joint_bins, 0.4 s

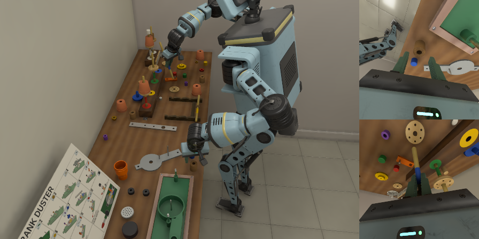R joints 122 3 -113 85 85 -70 94, 538 19 977, 34 -7 -94, 19 98 0, 11. L joints 99 143 -112 127 95 -57 -74, 82 530 890, 16 -20 -97, 78 63 0, 52. Torso joints 467. Base. Camera -331 1301 1877, 40 -64 -65, -86 -51 -2

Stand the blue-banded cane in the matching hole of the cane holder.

133 143 110 137 78 162 114 0 128 128 128 128 128 128 128 119 128 128 128 128
